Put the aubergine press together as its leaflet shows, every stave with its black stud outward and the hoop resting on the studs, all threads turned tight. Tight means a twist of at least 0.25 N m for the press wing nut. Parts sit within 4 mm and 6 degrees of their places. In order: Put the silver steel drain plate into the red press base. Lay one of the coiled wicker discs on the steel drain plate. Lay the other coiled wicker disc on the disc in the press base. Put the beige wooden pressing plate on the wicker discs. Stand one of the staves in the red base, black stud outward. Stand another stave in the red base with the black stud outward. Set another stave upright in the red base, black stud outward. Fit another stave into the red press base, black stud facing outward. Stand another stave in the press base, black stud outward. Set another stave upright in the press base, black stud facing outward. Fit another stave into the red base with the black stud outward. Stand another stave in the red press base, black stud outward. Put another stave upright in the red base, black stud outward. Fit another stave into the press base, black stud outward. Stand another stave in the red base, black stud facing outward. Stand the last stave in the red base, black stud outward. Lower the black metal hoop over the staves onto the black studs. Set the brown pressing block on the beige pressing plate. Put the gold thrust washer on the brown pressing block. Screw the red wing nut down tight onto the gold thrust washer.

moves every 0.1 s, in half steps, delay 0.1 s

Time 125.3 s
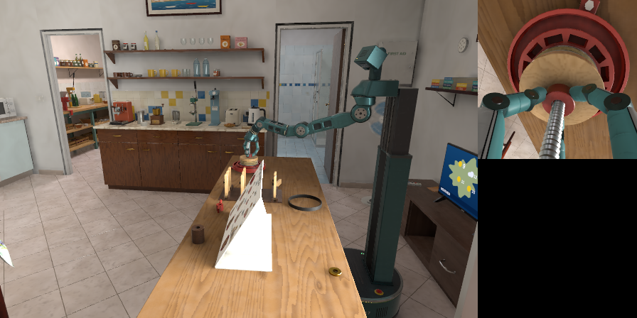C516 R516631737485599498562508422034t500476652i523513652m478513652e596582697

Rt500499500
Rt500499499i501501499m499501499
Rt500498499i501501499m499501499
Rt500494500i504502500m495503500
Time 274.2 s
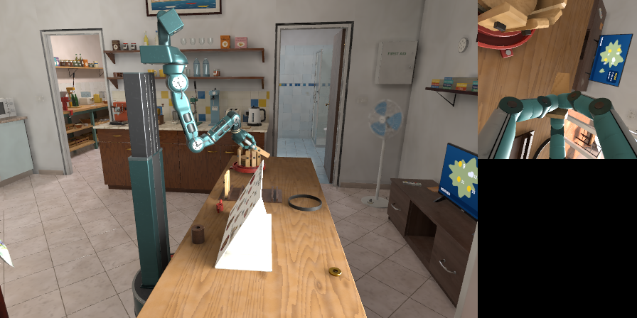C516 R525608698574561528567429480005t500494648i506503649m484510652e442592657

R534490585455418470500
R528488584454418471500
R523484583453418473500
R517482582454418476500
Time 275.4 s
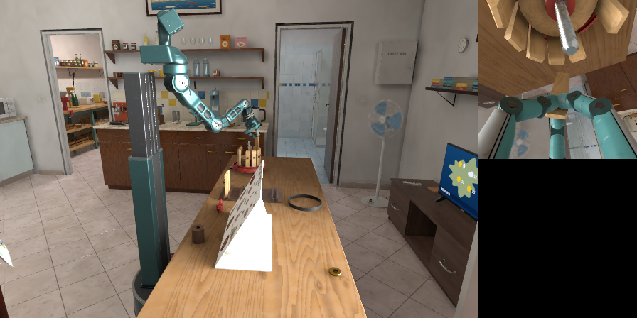C516 R525601752517586547438472573005t500494648i506503649m484510652e461569694

R425518566451422481500
R427524548455430481500
R438528527462440481500
R464534494472456485500
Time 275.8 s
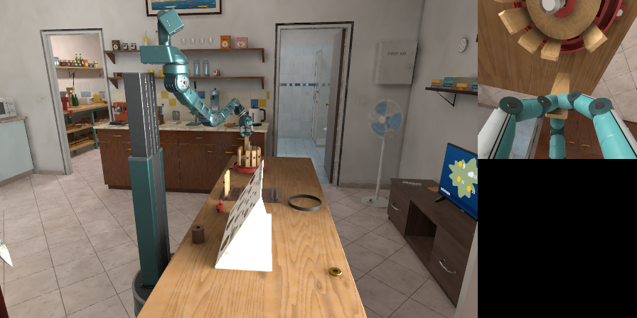C516 R510606764511597521406503534005t500494648i506503649m484510652e453567703

R490536463480472490500
R510530447492486495500
R520522446498494499500
R515512465
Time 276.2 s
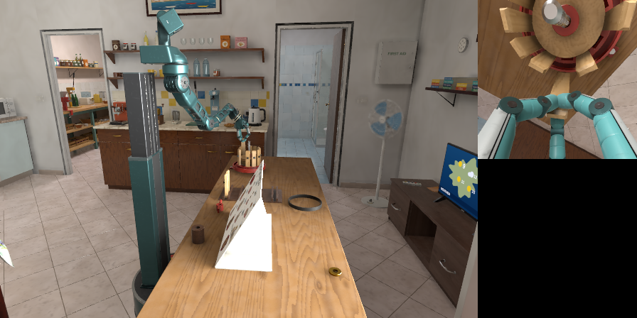C516 R508612757514598511402512515005t500494648i506503649m484510652e450572698

hold
hold
hold
hold
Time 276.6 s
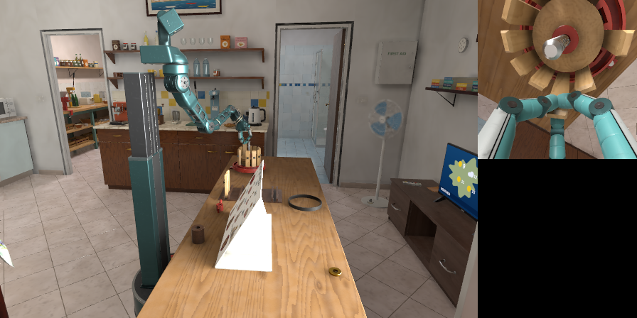C516 R510614753514598512402512514005t500494648i506503649m484510652e450575695

R503506492500498504500
R506512487501494510500
R506516490
R502516497
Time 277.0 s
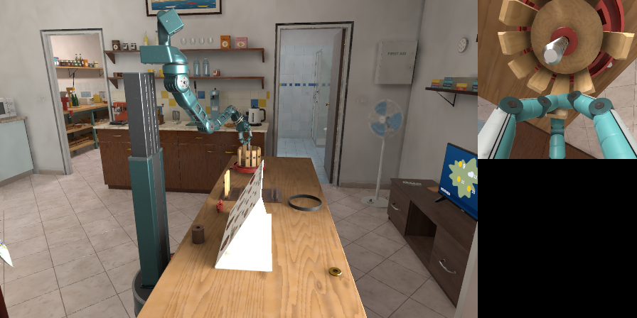C516 R510616752509599512401508512005t500494648i506503649m484510652e451575693

R500522500
R499526502
R497530498
R498538496
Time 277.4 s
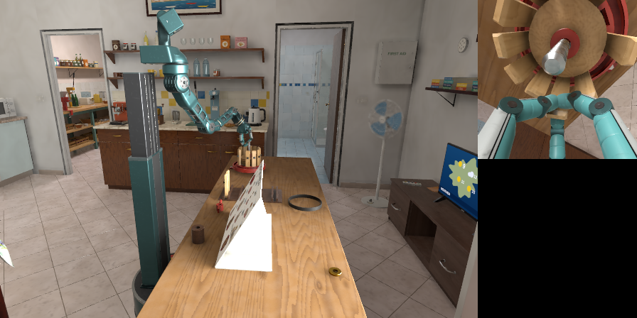C516 R511618752510599513401508512004t500494648i506503649m483510652e451575693

R499540497498500503500
hold
hold
hold
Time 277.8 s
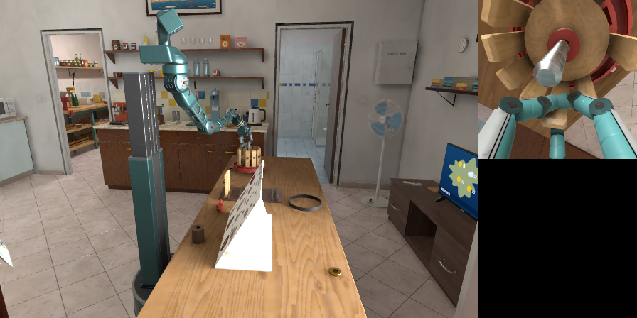C516 R511621752509599514401508512004t500495647i505503649m483510652e451576692

R498496499
R501478503
R503462507
R500452504
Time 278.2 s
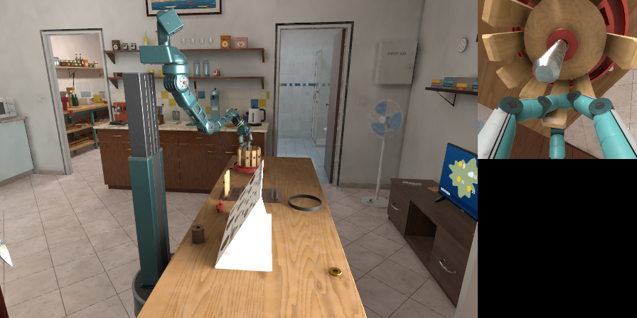C516 R511618752509599513401507512004t500495647i506503649m483510652e451575693

R496442502
R496434502
R496436502
R497444505
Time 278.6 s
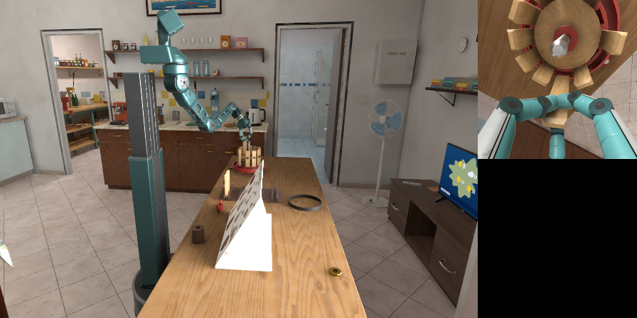C516 R510606753509599513401508512004t500495647i506503649m483510652e453572696

R498468503
hold
hold
R500528500498498499500
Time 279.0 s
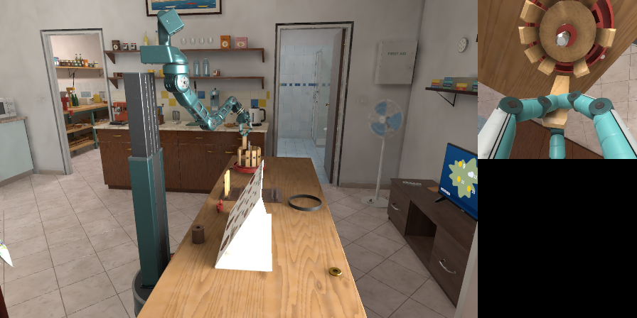C516 R510600753509599512401507512004t500495647i506503649m483510652e453571698

R500556500497496498500
R498568499496496500500
R501566498497498498500
R503554492
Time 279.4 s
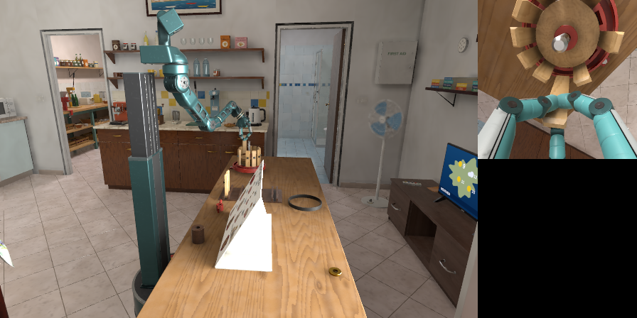C516 R510611753509599510401508509004t500495647i506503649m483510652e451573695

R503540488498500499500
R504528490
R502520497
R501520498
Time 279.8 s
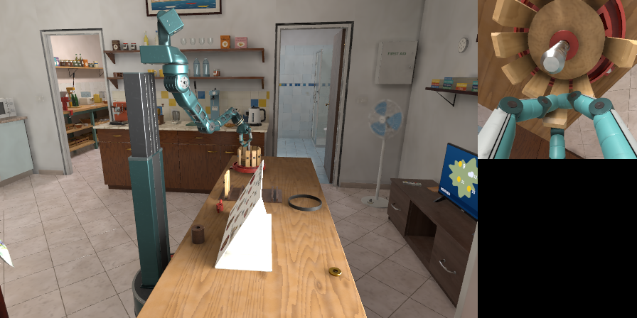C516 R510620751510599509401509509004t500495647i506503649m483510652e451575694

R500524500
R498528499
R498524499
R499514497
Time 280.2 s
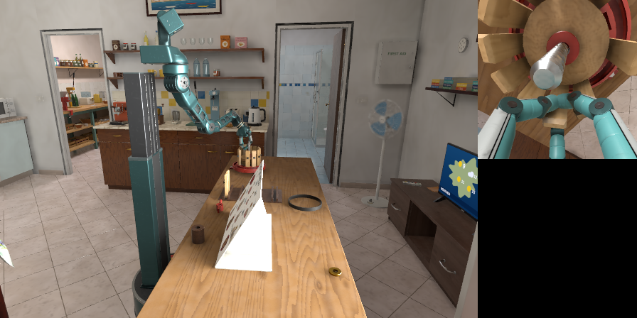C516 R510625751510599509401509509004t500495647i506503649m483510652e450576693

R500504500
hold
hold
R500498500t500520485i470483471
Rt500512491i479488481m531482477
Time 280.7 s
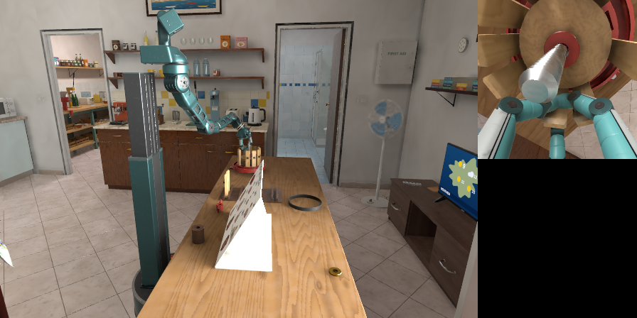C516 R510626751510599509401509509004t500494647i506503649m483510652e450576693

Rt500495501i498499497m512493493
R500498500t500483505i514508503m497501500
Rt500482505i515509504m495503500
Rt500483504i516509504
Rt500493501i508505502
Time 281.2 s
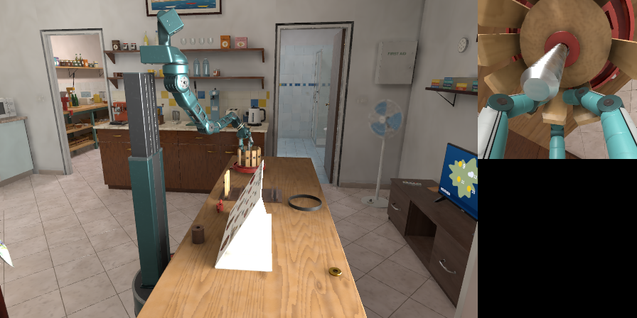C516 R510626751510599509401509509030t500476652i519511652m480512652e450576693

Rt500499500i503501500m499501500
Rt500502500
Ri499499500
hold
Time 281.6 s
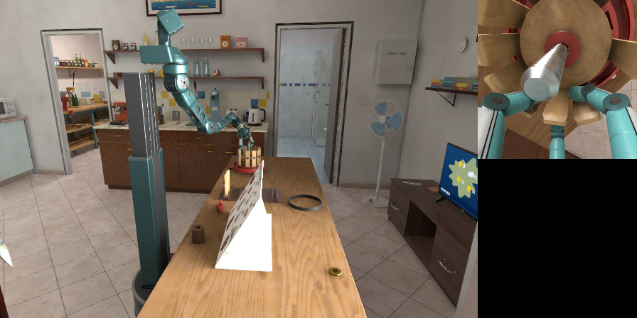C516 R510626751510599509401509509033t500475653i522512652m478512652e450576693

hold
hold
hold
hold
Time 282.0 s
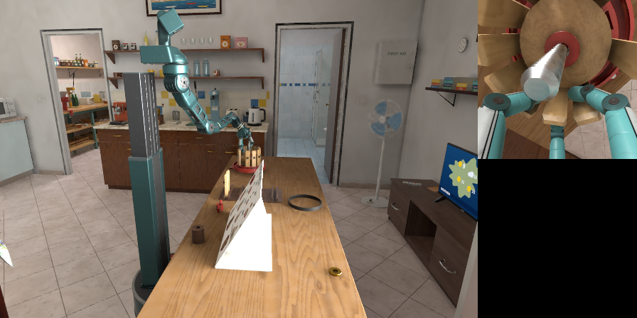C516 R510626751510599509401509509033t500475653i521512652m478512652e450576693

hold
hold
hold
R500474500t500495500i504502500m496502500
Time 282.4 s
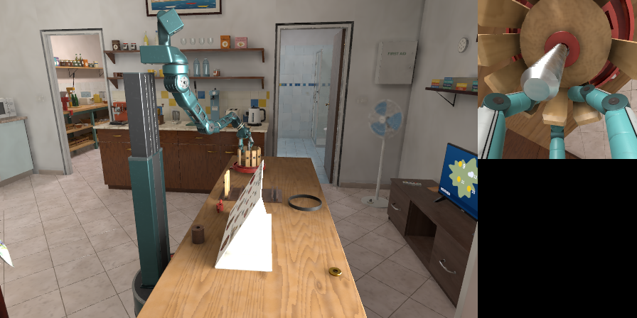C516 R510626751510599509401509509033t500475653i521512652m478512652e450576693

R500446500t500492500i507504500m494504500
R501432498
R502430497503504502500
R510422492512516503500
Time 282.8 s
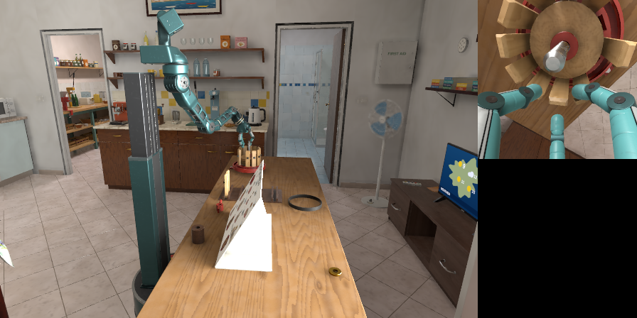C516 R510615751510599509401509509046t500468653i527516652m473516652e451575694

R518416486523532505500
R530430474535552508500
R538450465546568513500
R541472457553578514500
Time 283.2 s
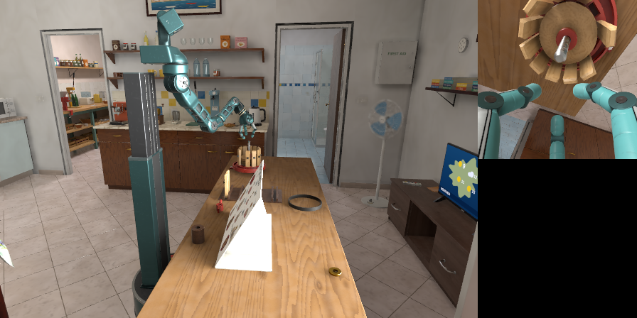C516 R516598747512594531411497545048t500468653i528516652m472516652e456573692

R540488455553582514500
R536500450553582514500
R533508448553582514500
R529514443551582516500
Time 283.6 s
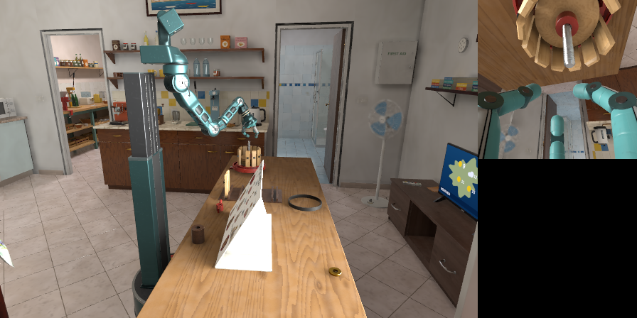C516 R525597737529579554452464580048t500468653i528516652m472516652e457579682

R522518438551582516500
R517522432551584516500
R510524431549584517500
R504526427549584519500
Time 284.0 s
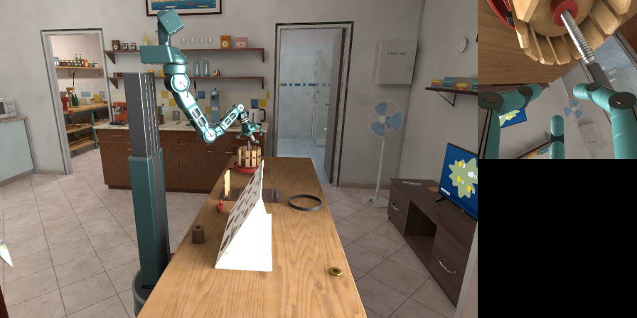C516 R529601723555563554508431572048t500468653i528516652m472516652e452586671

R499526423549584519500
R494524420548584521500
R487522419547584523500
R483518414546584524500
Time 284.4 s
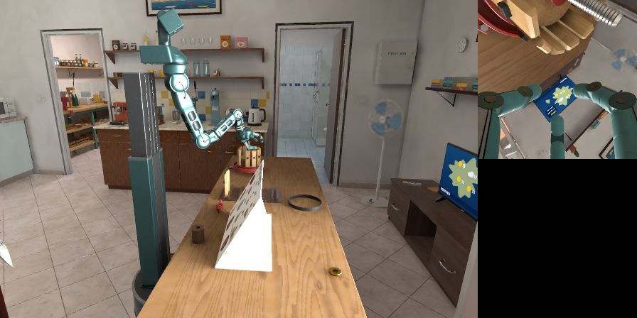C516 R528605708573557538547418532048t500468653i528516652m472516652e446590663

R482516413546584524500
R477512412545584526500
R474510413546584529500
R471506411545584530500
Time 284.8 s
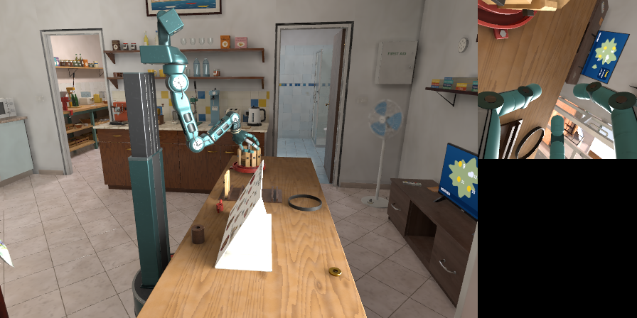C516 R524609689577563511563428469048t500468653i528516652m472516652e439593656

R468504411543582529500
R467502410542582531500
R466500412544584532500
R463498413544584532500
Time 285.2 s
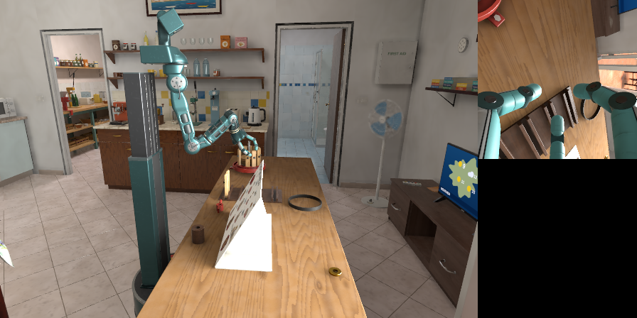C516 R516610667558581490535464413048t500468653i528516652m472516652e435594650

R461498412542584534500
R460500413541584533500
R462498422538578529500
R474500451524550518500
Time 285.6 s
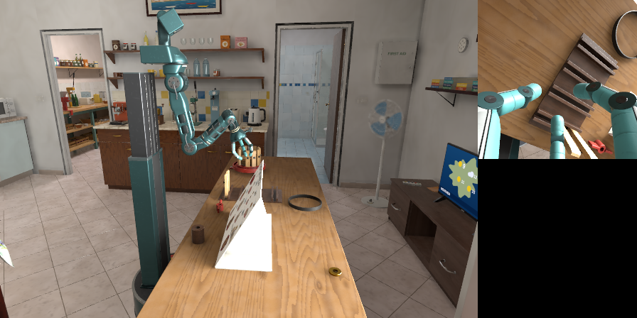C516 R506610649530595491481496402048t500468653i528516652m472516652e434594645

R490500482509518508500
hold
hold
R501500503498500499500
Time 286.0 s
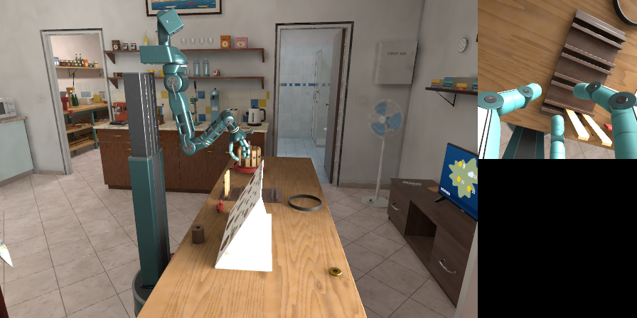C516 R505610647526596492474500404048t500468653i528516652m472516652e434594645

R500500500
R489500479510518506500
R472500447526550519500
R460502425538574529500
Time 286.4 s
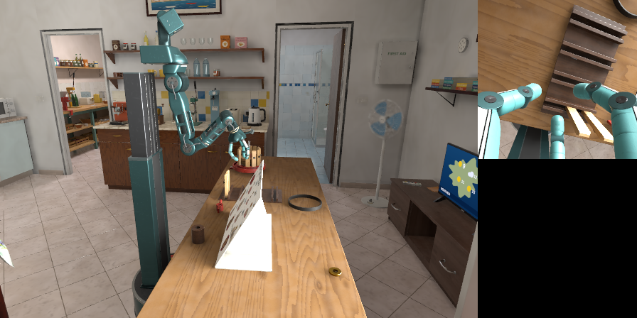C516 R502610642520598497458505409048t500468653i528516652m472516652e433594643

R454504419542584531500
R451506420543584529500
R447508422543584529500
R449512428541582528500
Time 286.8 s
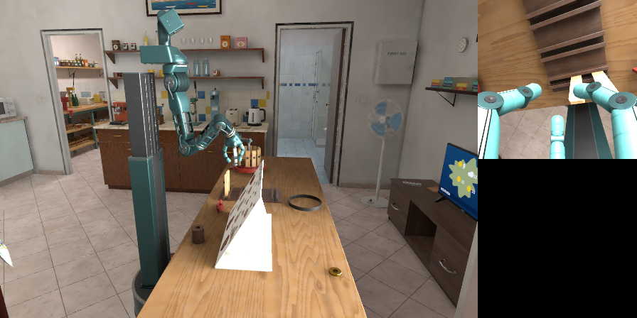C516 R491611626503597523412514455048t500468653i528516652m472516652e431594639

R451516431540578527500
R456518442537568523500
R466516453529554518500
R477512469518536513500
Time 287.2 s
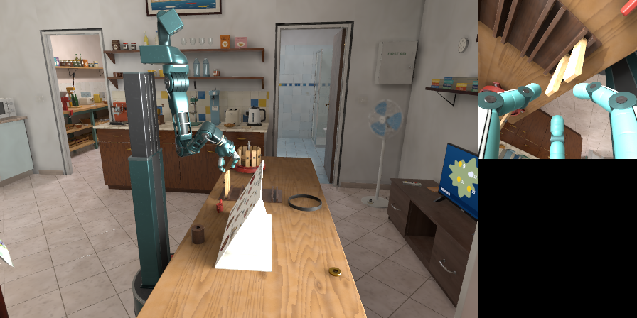C516 R483614615505589546400505502048t500468653i528516652m472516652e428594636

R490506486
hold
hold
R501500503500500500500
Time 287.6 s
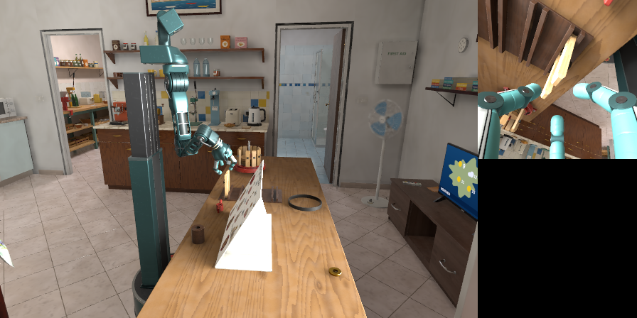C516 R481615612506587549401500513048t500468653i528516652m472516652e428594635

hold
R500512500t500505500i496498500m504498500
R500532500500498500500
R500548500t500505500i496498500
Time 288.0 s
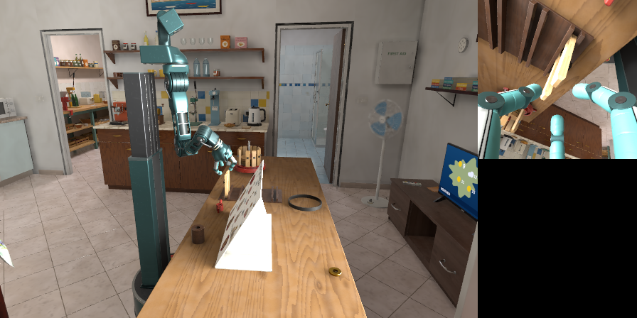C516 R481618612506586550401500513042t500471653i526515652m475515652e427594636

R500550500t500505500i496498500m504498500
R500540500t500505500i496498500m504498500
Rt500505500i496498500m504498500
R500504500t500505500i496498500m504498500
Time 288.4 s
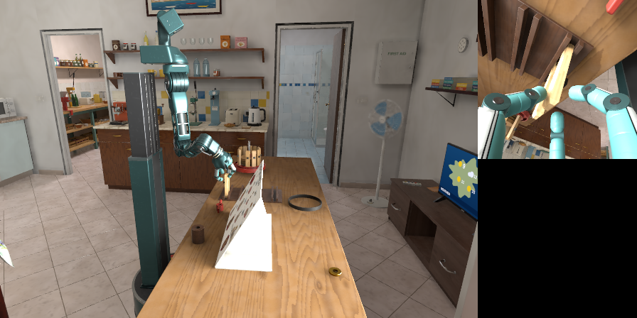C516 R481626613506586550401500512032t500477653i521512652m479512652e425595639

Rt500505500i496498500m504498500
Rt500505500i496498500m504498500
Rt500505500i496497500m504498500
Rt500505500i496497500m504498500
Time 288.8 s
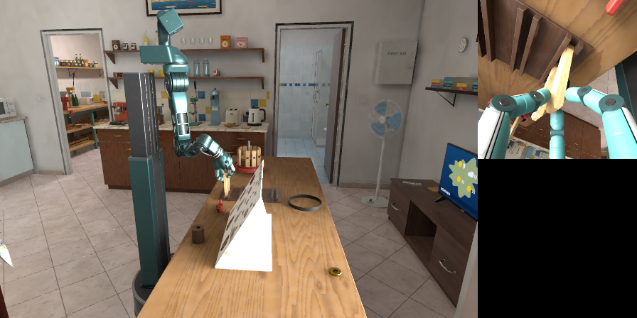C516 R481626612506586550401500512022t500483653i517510653m483510652e425595639

Rt500501500i495497500m500500501
Rt500507497i492495496m508495496
Rt500520488i477487484m524486484
Rt500531479i467481471m536479470
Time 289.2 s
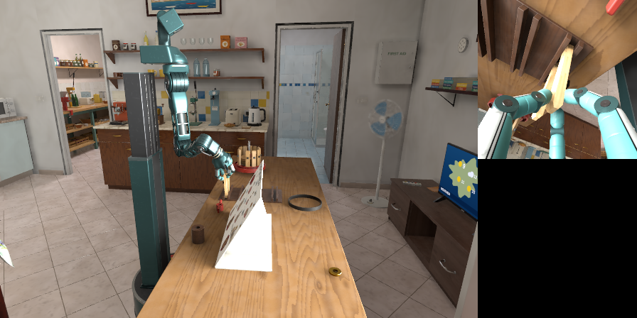C516 R481626612506586550401500512016t500484653i513507652m485509652e425595639

Rt500534475i468481471m534480469
Rt500537474i475485478m528483475
R500486500t500536476i476485480m527483476
R500462500i477485480m527482476
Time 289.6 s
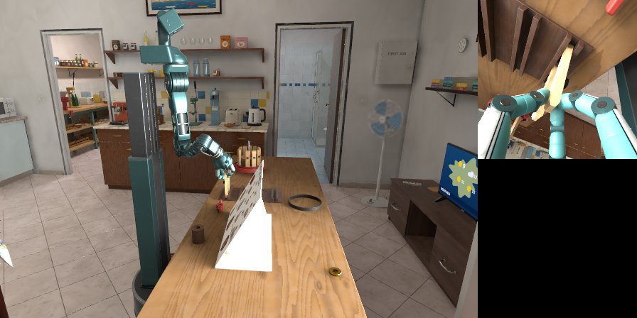C516 R481625613506586550401500513007t500482653i506504648m491505649e425595639

R503440499498498499500i477484480m526482476
R504430500495494497500t500536475i477484480m526481475
R514426509484482492500i478484480m526481475
R527424522470464484500i478483480m525480475
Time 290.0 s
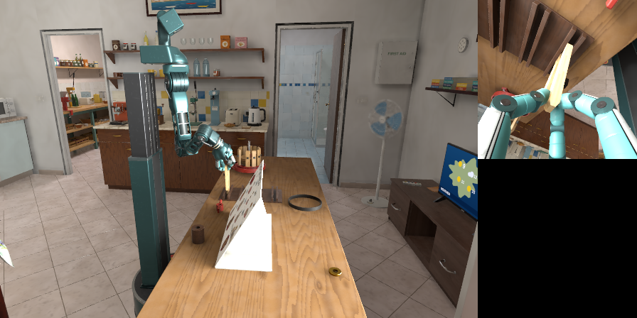C516 R482613612506588547400502509007t500482653i506504648m491505649e428594636

R537434535458446476500i479483480m525480475
R547454546450434471500t500537474i479483480m525479475
R552470552446430469500i479482481m524479475
R552480556446428469500i480482481m524479475
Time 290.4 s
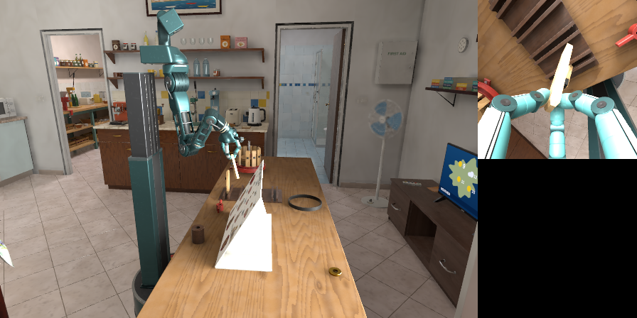C516 R490601619510598519407516466007t500482653i506504648m491505649e433593634

R548488559448426470500i480482482m524479476
R547490560448426470500i481482482m524478476
R548492563448426470500t500537473i481482482m523478475
R547492565448426470500i482482483m523478476
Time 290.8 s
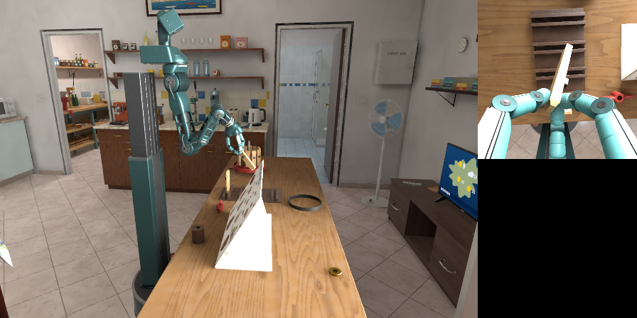C516 R503598633533594487449506414007t500482653i506504648m491505649e434594642

R543492567448426470500i482482483m523478476
R539490569446426469500i483482483m522477476
R534490573446426469500i483482484m522477476
R532486577446426469500t500538473i484482485m522477477
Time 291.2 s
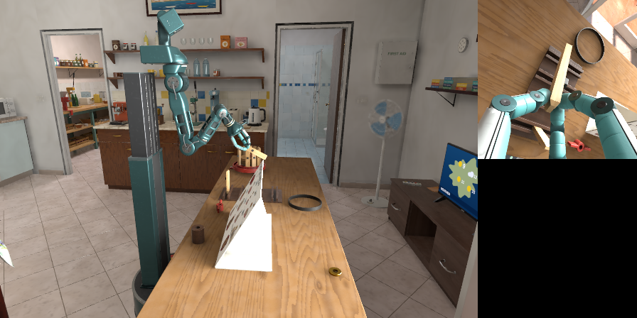C516 R512595648562576479499474404007t500482653i506504648m491505649e431595647

R527484576446428469500i484482485m522477477
R524480579446428466500i485481485m521477477
R519480583446428466500t500538472i485481486m521476477
R515478585443428467500i486481486m521476477
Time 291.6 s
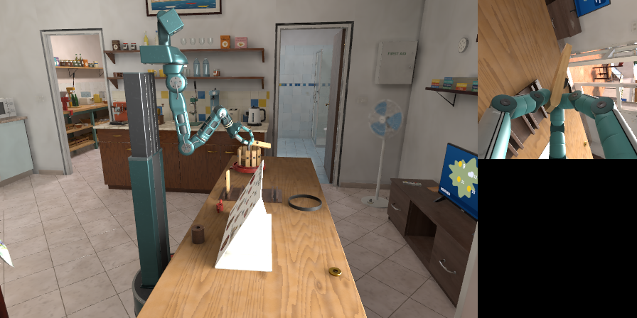C516 R518592663583554489530439426007t500482653i506504648m491505649e428595648

R511476587443428467500i487481486m520476477
R508474588443430467500i487481487m520476478
R506474589441432465500i488481487m520476477
R502474591441432465500i488481488m519475478
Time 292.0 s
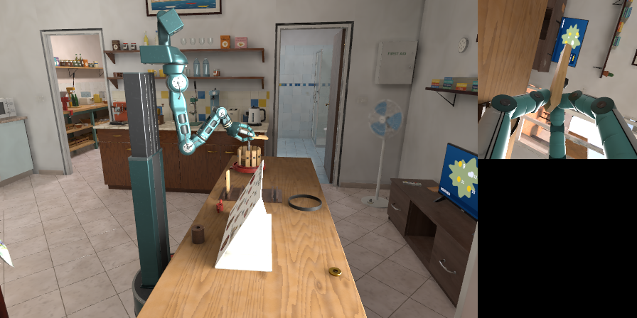C516 R520585685593531521535407485007t500482653i506504648m491505649e428595651

R496476592440432467500t500538471i489481488m519475478
R488476590439434466500i489481488m519475478
R481480587439434466500i490481489m518475478
R473484584439434466500i490481489m518475478
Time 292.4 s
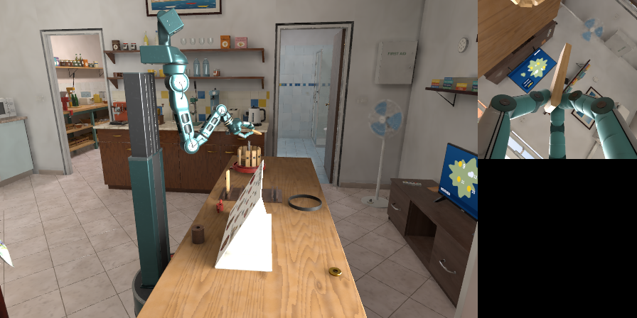C516 R518580705581526552505408539007t500482652i506504648m491505649e432594655

R463490578439434466500t499539471i491481489m518475479
R452498572436434467500i491480489m518475479
R460504553449448475500i491480490m518475479
R480502525477474488500i491480490m518475479
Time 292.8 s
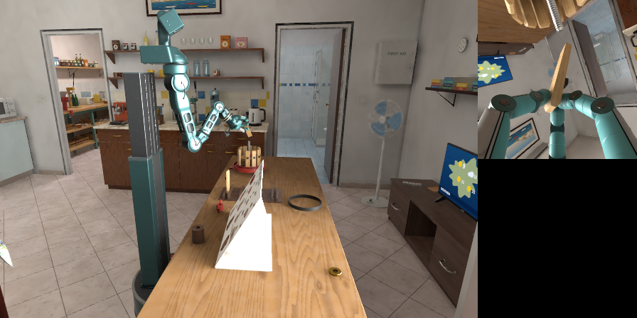C516 R510580719561537570465433565007t500482652i506504648m491505649e433594659

R495502504495494497500i491480490m518475479
Ri491480490m518475479
Ri491480489m518475479
R485506512487486494500t499539470i491480489m518475479
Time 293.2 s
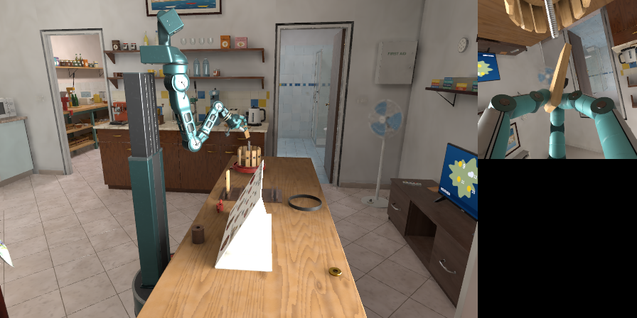C516 R508580721558539571459438567007t500482652i506504648m491505649e433593660

R457518534461458483500t499539470i491480489m518475479
R434532548444440476500t499539470i492480490m518475479
R423544551441434477500t499539470i492480490m518475479
R424554546443434478500t499539470i492480490m518475479
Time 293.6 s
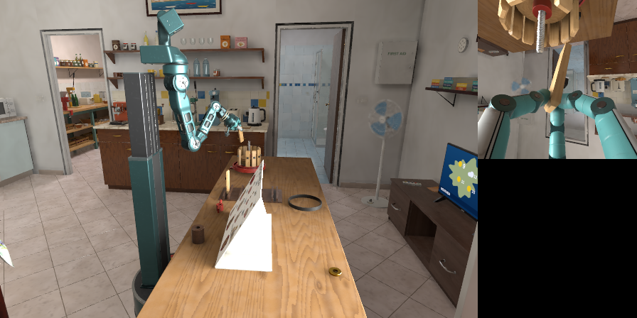C516 R498585728541554573432464564007t500482652i506504648m491505649e432594661

R427562544445434479500t499539470i492480490m518475479
R441570541448438481500t499539470i492480490m518475479
R462578538451442483500t499539470i492480490m518475479
R495574530463454488500t499539470i492480490m518475479
